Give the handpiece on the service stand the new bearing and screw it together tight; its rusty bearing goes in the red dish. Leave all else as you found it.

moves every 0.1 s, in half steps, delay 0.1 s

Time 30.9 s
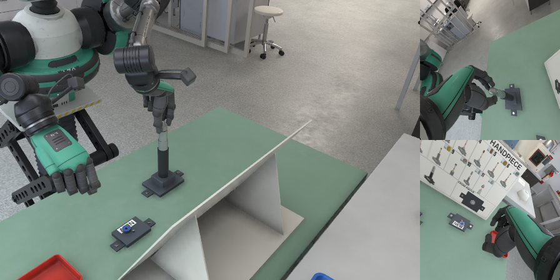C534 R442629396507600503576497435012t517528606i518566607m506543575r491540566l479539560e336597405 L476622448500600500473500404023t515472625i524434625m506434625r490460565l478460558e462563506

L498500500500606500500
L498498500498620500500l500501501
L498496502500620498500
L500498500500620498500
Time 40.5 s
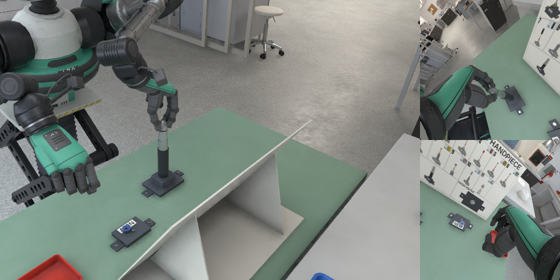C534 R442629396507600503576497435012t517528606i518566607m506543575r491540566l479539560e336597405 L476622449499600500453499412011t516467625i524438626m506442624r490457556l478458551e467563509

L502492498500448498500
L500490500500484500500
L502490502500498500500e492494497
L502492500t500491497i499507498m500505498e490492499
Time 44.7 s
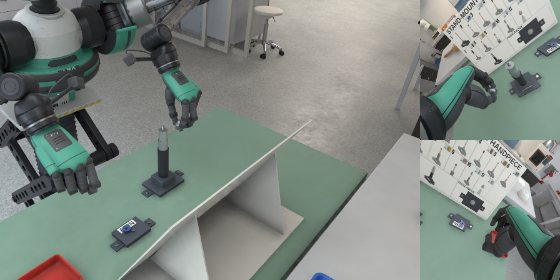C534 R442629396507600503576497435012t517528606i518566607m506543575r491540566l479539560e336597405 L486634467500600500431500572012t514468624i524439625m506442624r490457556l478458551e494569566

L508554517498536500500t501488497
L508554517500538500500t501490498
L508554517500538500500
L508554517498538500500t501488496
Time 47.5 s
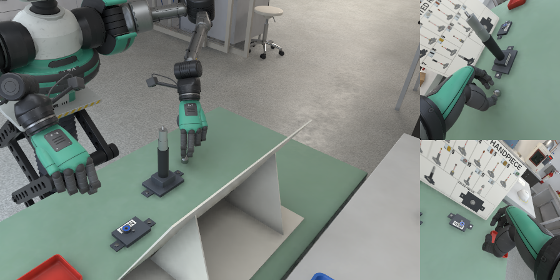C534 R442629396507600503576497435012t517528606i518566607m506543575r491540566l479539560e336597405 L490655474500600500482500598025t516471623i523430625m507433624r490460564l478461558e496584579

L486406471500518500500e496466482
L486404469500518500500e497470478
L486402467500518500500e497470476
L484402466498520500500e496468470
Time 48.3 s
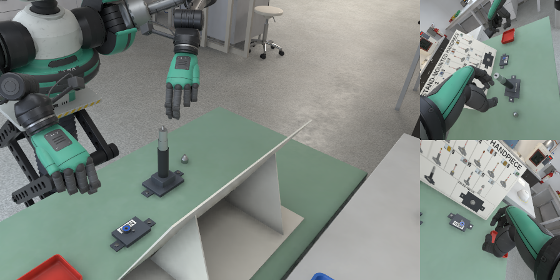C534 R442629396507600503576497435012t517528606i518566607m506543575r491540566l479539560e336597405 L483617460500600500510500600030t515475624i524431625m507431625r490460566l478461560e494570567

L474506449500510500500
L489518473498504500500
L499514492498502500500
hold
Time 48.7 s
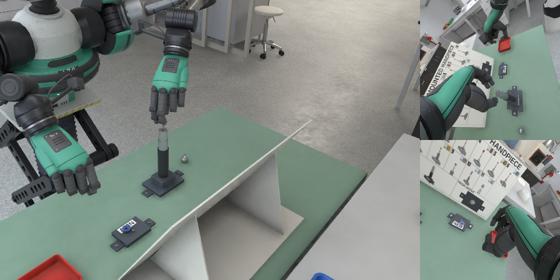C534 R442630396507600503576497435012t517528606i518566607m506543575r491540566l479539560e336597405 L477617448500600500518500598030t515475624i524431625m507431625r490460566l478461560e494569555

L498500502
hold
L500502500500498500500
L502506500500494500500
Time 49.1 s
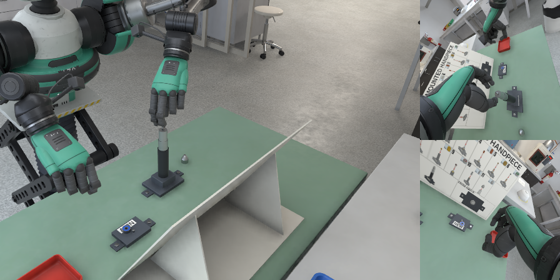C534 R442629396507600503576497435012t517528606i518566607m506543575r491540566l479539560e336597405 L477617448500600500518500598030t515475624i524431625m507431625r490460566l478461560e494569555

L500512502500488500500
L498524502500480500500
L498534500500472500500e492482503
L498540500500466500500
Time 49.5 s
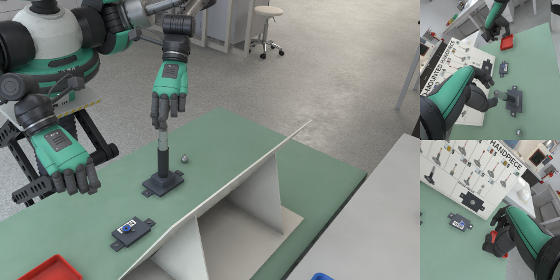C534 R442629396507600503576497435012t517528606i518566607m506543575r491540566l479539560e336597405 L477620449500600500510500600030t515475624i524431625m507431625r490460566l478461560e494569556

L498540500500468500500t500497500i500502500m500503500
L498530500500476500500t500495500i500504500m500505500
L500520500500484500500m500505500
L500508502500490500500t500496500i500504500m500505500
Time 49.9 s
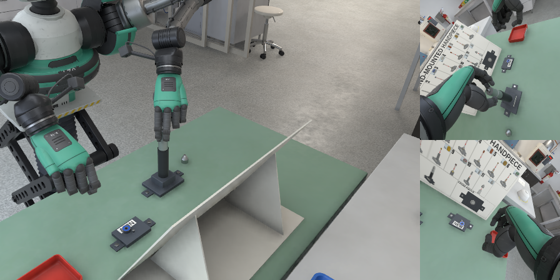C534 R442629396507600503576497435012t517528606i518566607m506543575r491540566l479539560e336597405 L477628448500600500486500599023t515472624i524433625m507435625r490460566l478461560e492565554

L500502500t500496500i500504500m500505500
Li500504500m500505500
Lt500501500i500504500m500501500
Li500504501
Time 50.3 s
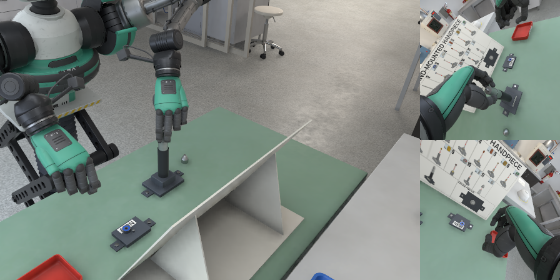C534 R442629396507600503576497435012t517528606i518566607m506543575r491540566l479539560e336597405 L477629448500600500483500599017t515470625i524437625m507439626r490460566l478461560e492565554

L498498502i500504500
L498492502i500506500
L500480500t500497499i499502499m500502499
L500464500t501492498i499504498m499505498r500500498l501500499
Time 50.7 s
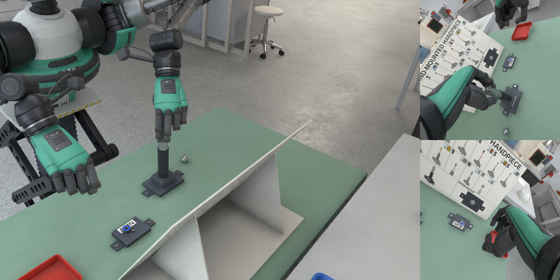C534 R442630396507600503576497435012t517528606i518566607m506543575r491540566l479539560e336597405 L477628448500600500483500599016t515471624i525442626m507438626r490460566l478461560e492564554

L500450502r500500497l501500497e491480509
L500440502t500492498i499504498r500500497
L500438500t500491498i499505499m500505498r500500497l501500497
L500450500t500489497i499506498m500506497r500500497
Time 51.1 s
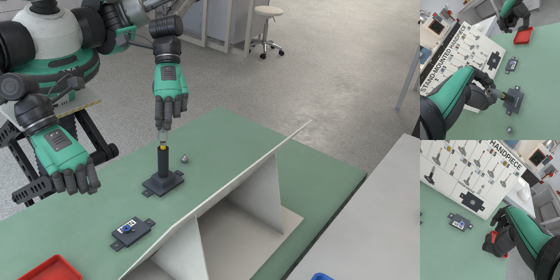C534 R442629396507600503576497435012t517528606i518566607m506543575r491540566l479539560e336597405 L477619448500600500483500599013t515469624i524442625m506440625r490460563l479461557e490561556

L500464500t501488496r500500497l501500498
Lt501490497i499505498m500505498r500500497l500500498
L498494500i499504499l500500498
Lr500499497l500500498
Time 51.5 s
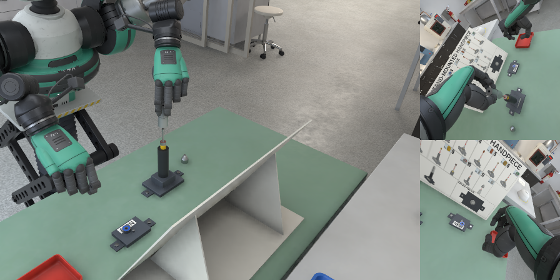C534 R442630396507600503576497435012t517528606i518566607m506543575r491540566l479539560e336597405 L477611449500600500483500599013t515469624i524443625m506440625r490460560l479461554e489560556

Ll500499498
L502498502
L504486503
L511476509r499499499l500499499
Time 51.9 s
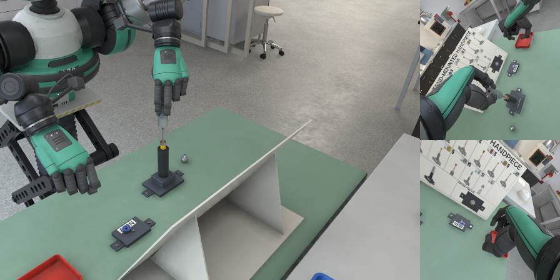C534 R442629396507600503576497435012t517528606i518566607m506543575r491540566l479539560e336597405 L477611449500600500483500599013t515469624i524443625m506440625r490459557l479460552e489560557

L536490530e506510532
L559518549e510522551
L558558547t500490498r500498499l500499499e516536548
L543588535e516538532
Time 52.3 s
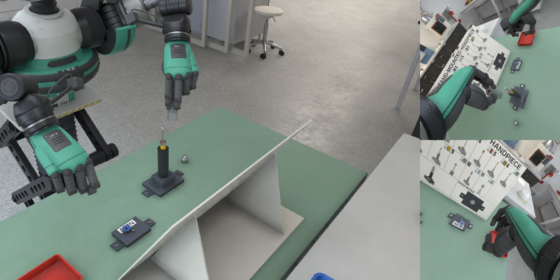C534 R442630396507600503576497435012t517528606i518566607m506543575r491540566l479539560e336597405 L484610454500600500483500599013t515469624i524443625m506440625r490459556l478459551e491562563

L529602525
L523606519
L523608519
L523604519e511534505
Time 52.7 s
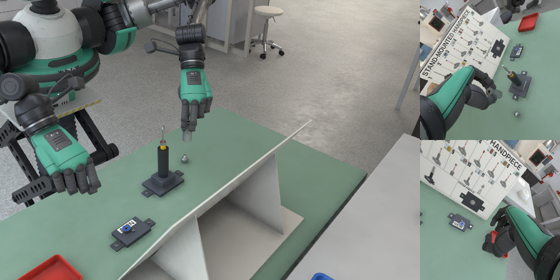C534 R442629396507600503576497435012t517528606i518566607m506543575r491540566l479539560e336597405 L491631460500600500483500599013t515469624i524443625m506440625r490457556l478458550e494571568

L518592518e508528501
L514578514e508526497
L509556509500500498500t501489497m500506498e506520499
L504536503e503510494
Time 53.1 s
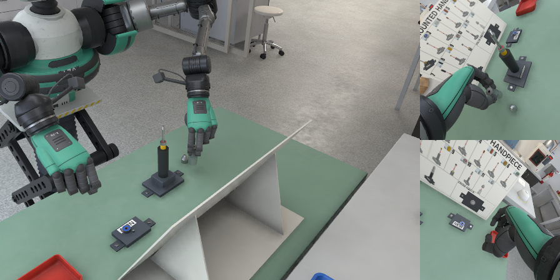C534 R443629396507600503576497435012t517528606i518566607m506543575r491540566l479539560e336597405 L496651463499600500483500599013t515469624i524443625m506440625r490457556l478458550e496578568

L502526502t501490497e505516495
L500518500t500493498i499503499m500504498
L500512500500498500500t500498500i500501500m500501500
Lt499500500i500499500m500499500
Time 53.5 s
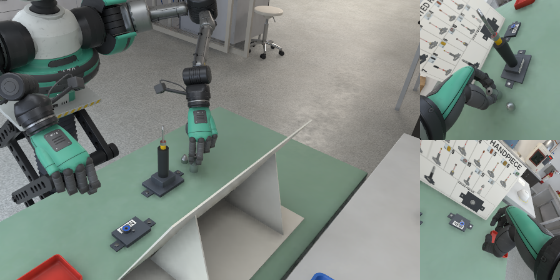C534 R442629396507600503576496435012t517528606i518566607m506543575r491540566l479539560e336597405 L496657464500600500484500599013t515469624i524443625m507440625r490457556l478458550e497581568

Lt500501500i500498500m500498500
Lt500502500i500497500m500498500
Lt500502500i500497500m500497500
Lt500505500i500493500m500494500r500501501l500501501
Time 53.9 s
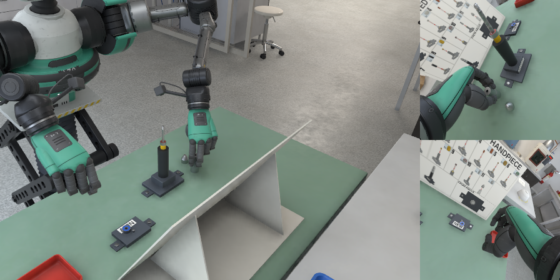C534 R442630396507600503576497435012t517528606i518566607m506543575r491540566l479539560e336597405 L496658464500600500483500599017t514471624i524440625m507437625r490457556l478458550e497581568

Lt500505500i500491500m500494500r500501502l501503503
Lt501503500r500502506l500501504
Lr500501504l500501503
Lr500501507l501500505
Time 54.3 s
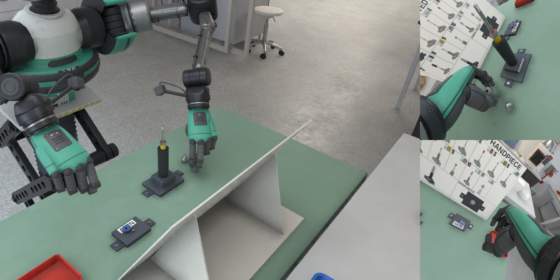C534 R442629396507600503576497435012t517528606i518566607m506543575r491540566l479539560e336597405 L496658464500600500483500599029t515476624i524432625m507431626r490459560l478460554e497581568

R500500502 L500496502
R508500513 L500486502r500501503l501500504
R518500530502500498500 L500470500r500500502l500500502
R533500554503500496500 L502454500r500500501
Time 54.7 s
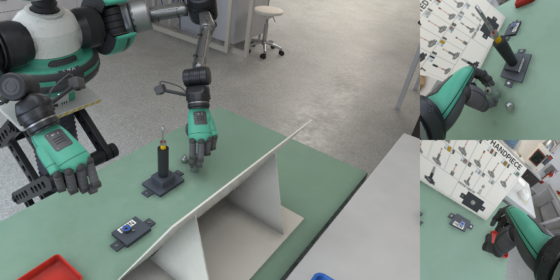C534 R444630398507600503576496435012t517528606i518566607m506543575r491540566l479539560e338597405 L496656464500600500483500598030t515476624i524431625m507431626r490460565l479461559e497580568

R546502575505500495500 L507444505
R555502586507500495500 L529444521500506500500
R557502590507500495500e568498494 L551448536500512500500
R557502590505500495500 L566450548500516500500
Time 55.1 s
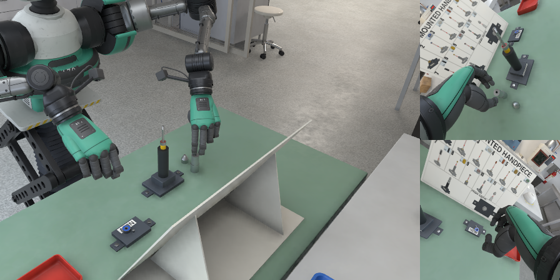C534 R454630414511599508576497435012t517528606i518566607m506543575r491540566l479539560e351597403 L500645467500600500486500599030t515476624i524431625m507431626r490460566l479461559e496579575

R555502590505500495500 L573448551500518500500
R555502588507500493500 L575450551500518500500e492506531
R550504580507500493500 L573450551500518500500
R538504562 L569450550500516500500
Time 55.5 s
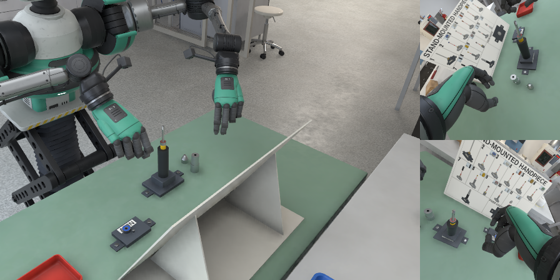C534 R467631433515598512576496435012t517528606i518566607m506543575r491540566l479539560e367598404 L516634477500600500498500600030t515476624i524431625m507431626r490460566l479461559e494582582

R525500539 L564454544500516500500
R510500519502500498500 L549466534502512500500
R503500506 L531478522502508498500
L513490508
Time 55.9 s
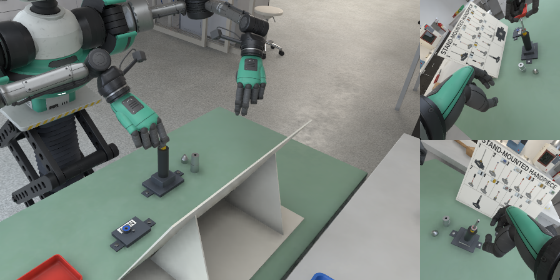C534 R472631440517598514576496435012t517528606i518566607m506543575r491540566l479539560e372598405 L528626485499600500509500600030t515476624i524431625m507431626r490460566l479461559e494582583

hold
L500500500
hold
hold
hold
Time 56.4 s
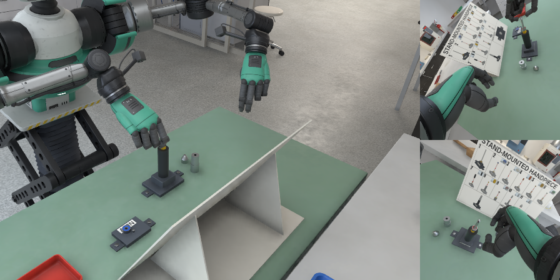C534 R472631440517598514576496435012t517528606i518566607m506543575r491540566l479539560e372598405 L529625486500600500510500600030t515476624i524431625m507431626r490460566l479461559e494582583

R498498498
hold
hold
R500500500
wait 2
R508502513
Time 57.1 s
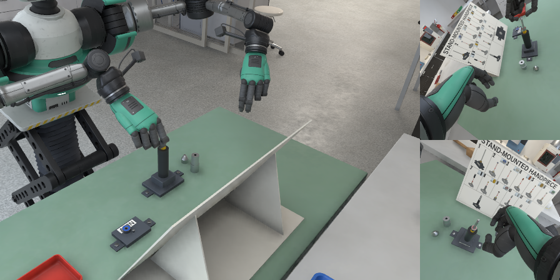C534 R471631440517598514576496435012t517528606i518566607m506543575r491540566l479539560e372598405 L529625486500600500509500600030t515476624i524431625m507431626r490460566l479461559e494582583

R517508526
R527516535
R529522537
R519526524
